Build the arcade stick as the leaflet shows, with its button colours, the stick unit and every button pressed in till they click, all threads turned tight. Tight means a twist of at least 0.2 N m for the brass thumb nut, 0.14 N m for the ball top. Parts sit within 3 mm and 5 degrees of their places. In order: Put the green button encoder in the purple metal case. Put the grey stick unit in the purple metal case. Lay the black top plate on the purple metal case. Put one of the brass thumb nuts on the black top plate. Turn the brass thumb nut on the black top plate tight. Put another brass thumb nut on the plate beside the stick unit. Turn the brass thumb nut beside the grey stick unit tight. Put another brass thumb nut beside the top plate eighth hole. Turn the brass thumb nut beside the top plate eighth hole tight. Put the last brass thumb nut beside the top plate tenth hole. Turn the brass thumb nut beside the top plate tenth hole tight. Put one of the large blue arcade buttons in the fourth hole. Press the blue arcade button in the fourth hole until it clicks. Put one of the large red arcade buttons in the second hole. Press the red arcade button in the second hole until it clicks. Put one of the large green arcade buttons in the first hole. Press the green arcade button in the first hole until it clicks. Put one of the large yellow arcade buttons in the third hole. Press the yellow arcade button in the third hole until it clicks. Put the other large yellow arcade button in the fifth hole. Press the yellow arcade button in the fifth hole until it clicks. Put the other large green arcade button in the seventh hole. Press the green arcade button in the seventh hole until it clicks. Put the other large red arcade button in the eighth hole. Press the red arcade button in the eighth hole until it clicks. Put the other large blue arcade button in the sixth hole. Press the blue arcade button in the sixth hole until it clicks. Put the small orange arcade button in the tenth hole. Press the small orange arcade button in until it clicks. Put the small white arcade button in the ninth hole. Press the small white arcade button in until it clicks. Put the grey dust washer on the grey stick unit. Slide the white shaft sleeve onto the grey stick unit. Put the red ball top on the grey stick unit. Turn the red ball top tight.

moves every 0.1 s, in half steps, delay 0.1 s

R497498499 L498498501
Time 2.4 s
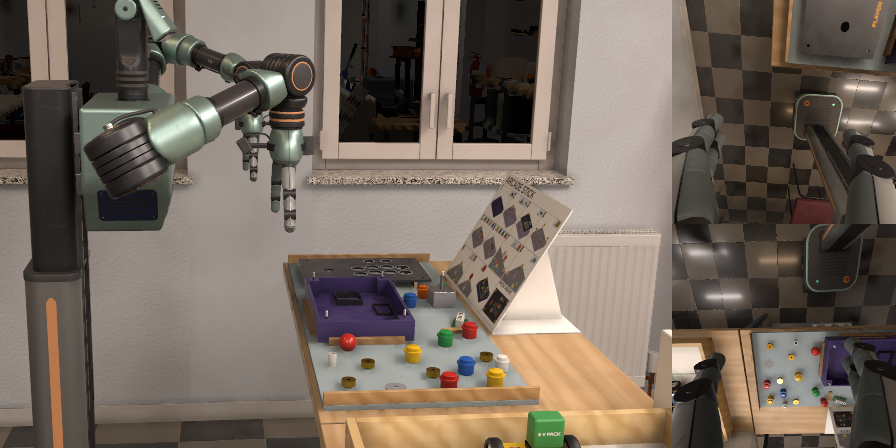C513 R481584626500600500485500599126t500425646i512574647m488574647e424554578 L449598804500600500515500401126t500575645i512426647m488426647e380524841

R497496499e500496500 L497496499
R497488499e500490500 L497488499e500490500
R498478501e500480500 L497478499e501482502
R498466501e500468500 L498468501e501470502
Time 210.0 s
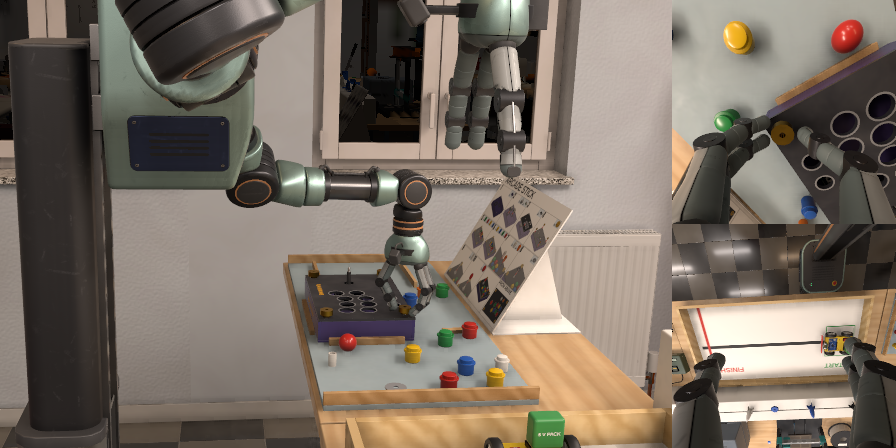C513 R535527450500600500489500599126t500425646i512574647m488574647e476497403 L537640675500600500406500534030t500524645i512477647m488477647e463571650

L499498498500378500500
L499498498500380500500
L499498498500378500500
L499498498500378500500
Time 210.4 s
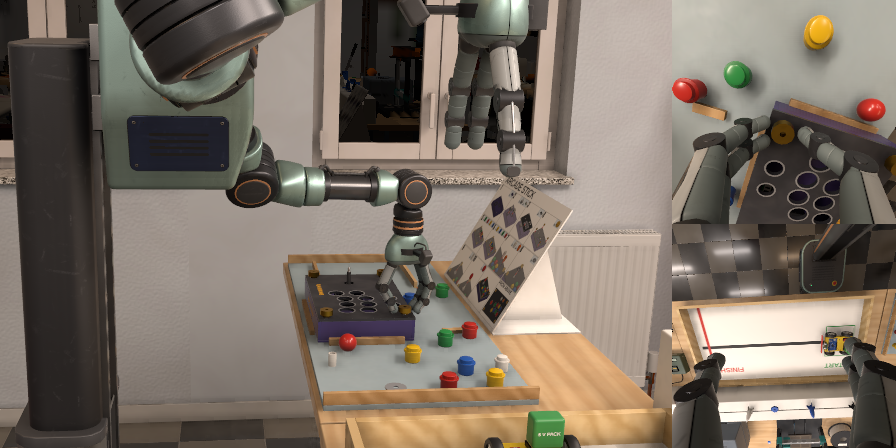C513 R535527450500600500489500599126t500425646i512574647m488574647e476497403 L537640675500600500412500452030t500524645i512477647m488477647e463572650

L499498498500380500500
L499498498500378500500
L499498498500378500500
L500498500500378500500
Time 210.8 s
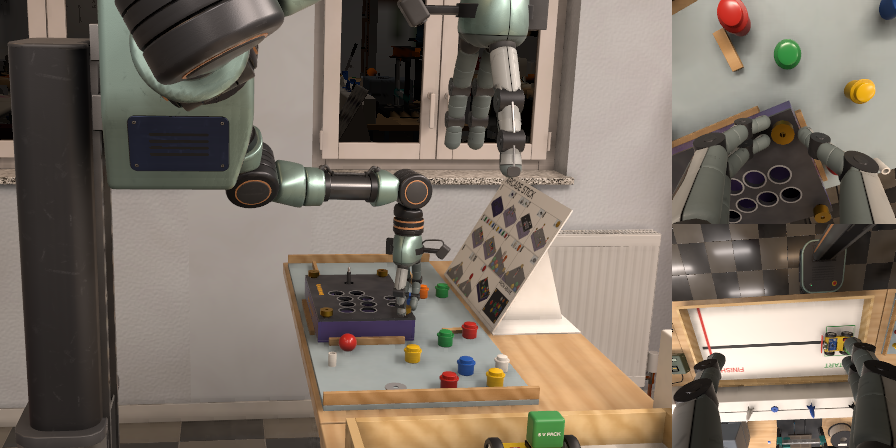C513 R535527450500600500489500599126t500425646i512574647m488574647e476497403 L537640675500600499479499402030t500524645i512477647m488477647e463572650

L500500500501378502500
L501500502501376502500
L500498500500380500500
L501498502502380499500
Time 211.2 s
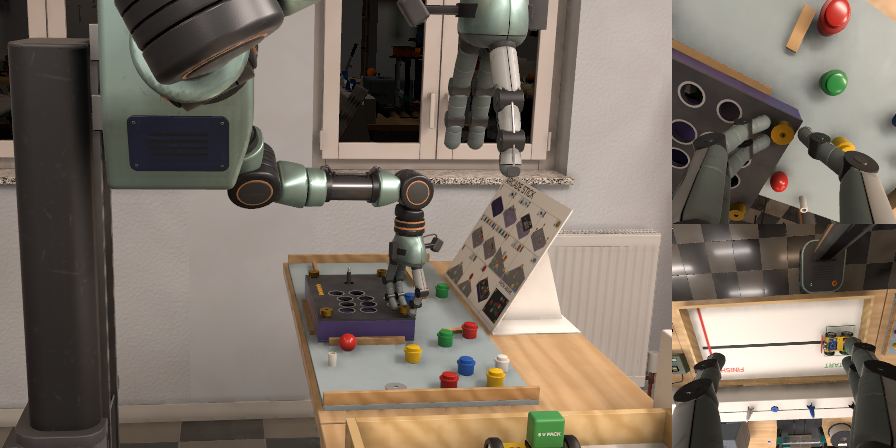C513 R535527450500600500489500599126t500425646i512574647m488574647e476497403 L538641675499600500560500420030t500524645i512477647m488477647e464572649

L498498501502380499500
L498498501500380500500
L496498502500412500500
L498498501500456500500
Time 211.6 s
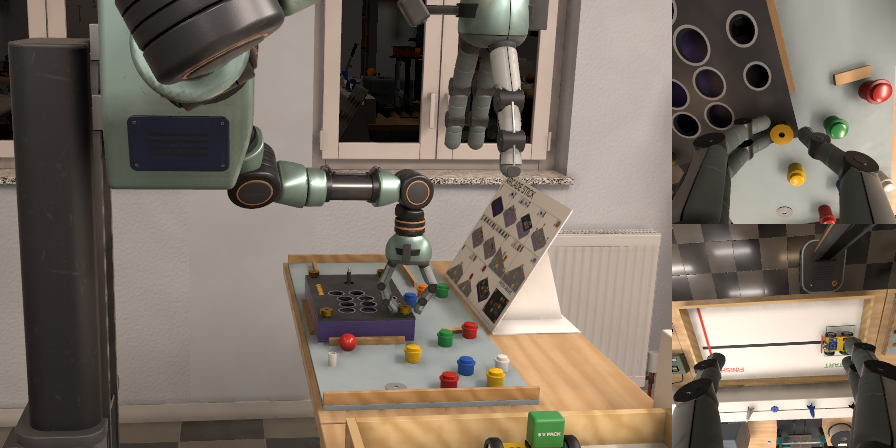C513 R535527450500600500489500599126t500425646i512574647m488574647e476497403 L538640675500600500600500491030t500524645i512477647m488477647e463572649

hold
hold
L498498501500506500500t500499501i500503500m500502500
L498498501500510500500t500496501i500506500m500505500
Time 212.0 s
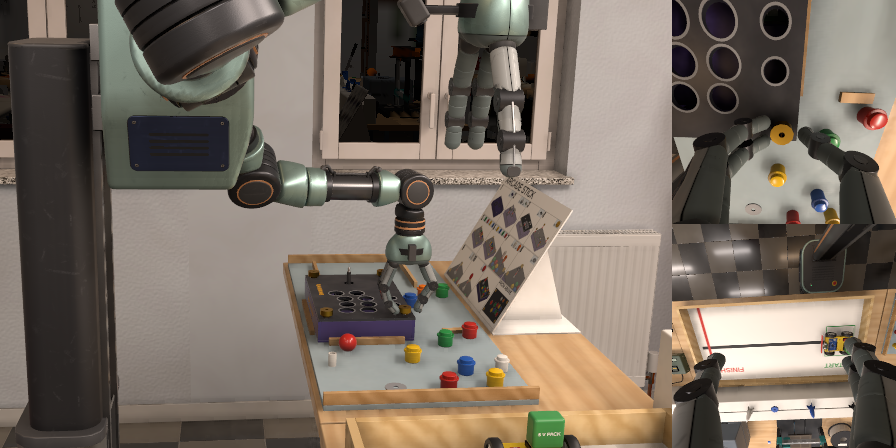C513 R535527450500600500489500599126t500425646i512574647m488574647e476497403 L538640675500600500599500511030t500524645i512477647m488477647e463572649

L497498499500510500500t500496500m500505500
L497498499500516500500t500494500i500505500m500505500
L497500499500554500500t500495498i500504499m500503499
L497500499500594500500t500485494i500511496m500511496
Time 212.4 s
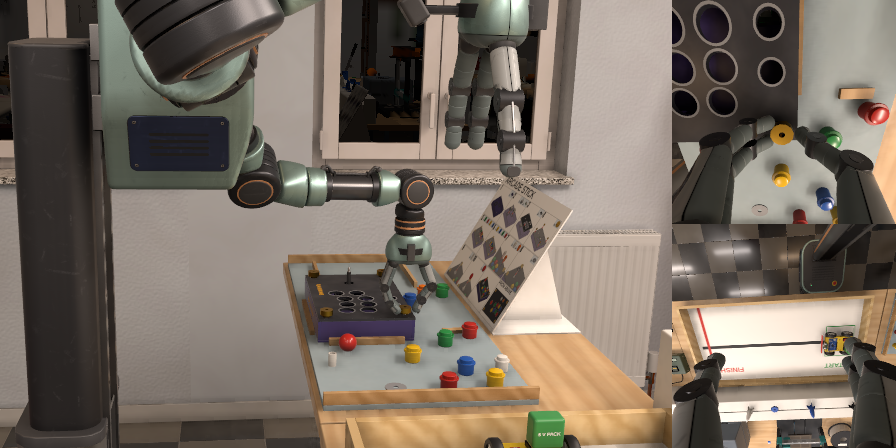C513 R535527450500600500489500599126t500425646i512574647m488574647e476497403 L538640675500600500600500503021t500520646i512482647m488482647e464572649

L499498498500618500500t500478489i500518492m500517493
L497498499500622500500t500479490
L497496499500622500500t500479491i500516494m500516494
L496496500499622498500t500479490i500516493
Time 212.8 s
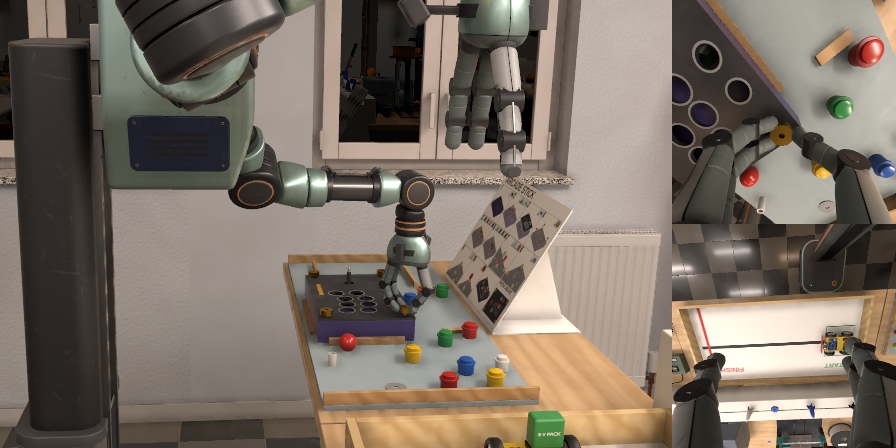C513 R535527450500600500489500599126t500425646i512574647m488574647e476497403 L538641675499600500576501435014t500516644i512485646m488485646e464572649

L496496500499622498500
L496498502500624500500t500481491i500516494
L496498502500622500500
L496496502500624500500t500482492i500514495m500514495
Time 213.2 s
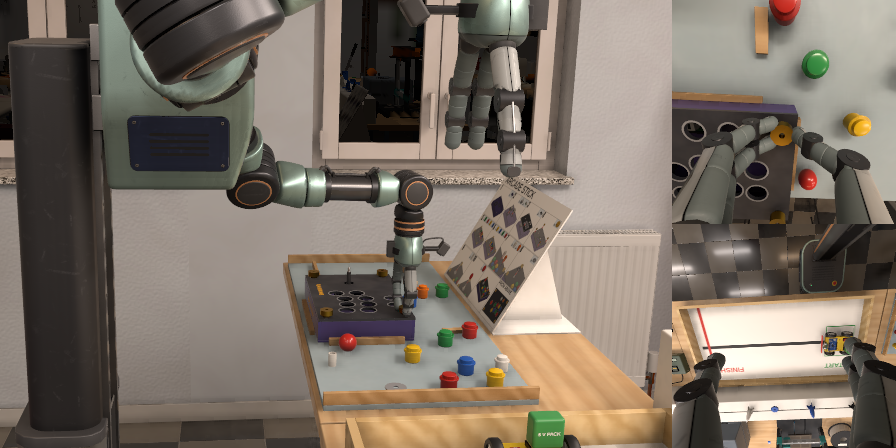C513 R535527450500600500489500599126t500425646i512574647m488574647e476497403 L538641675500600500501500400013t500516644i512486646m488485646e463572649

L496498502500622500500t500483493i500513495m500513495
L497498504500624500500
L497498504500622500500t500485494i500511496m500511496
L497498504500624500500m500510496
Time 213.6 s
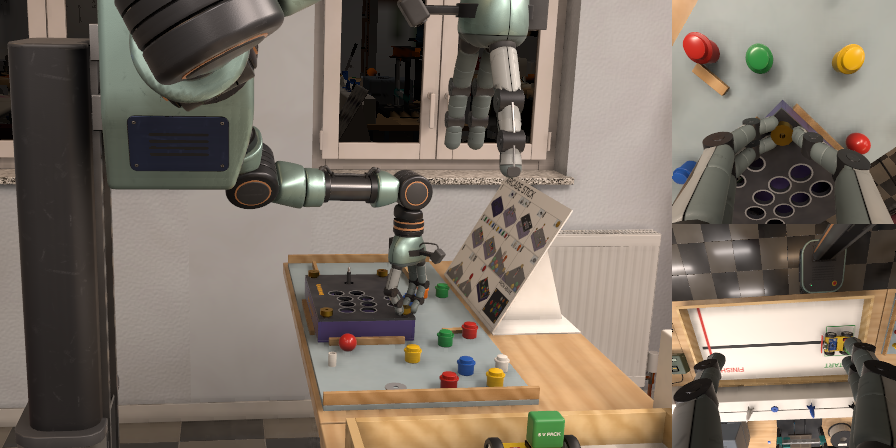C513 R535527450500600500489500599126t500425646i512574647m488574647e476497403 L537641675500600500425500433014t500516645i512486646m488485646e463572649

L497498504500624500500t500487495i500509497m500509497
L498498505500620500500
L500498504500622500500t500488495m500508497
L500498504500622500500t500489496i500508497
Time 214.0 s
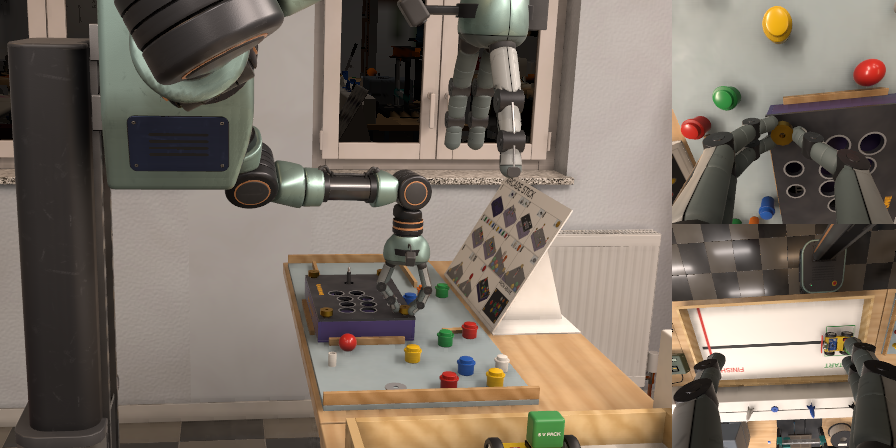C513 R535527449500600500489500599126t500425646i512574647m488574647e476497403 L537641675500600500401500513014t500516645i512485646m488485646e462572649

L500498504500622500500m500507497
L502498504500622500500
L502498504500622500500t500490496
L503498501500622500500
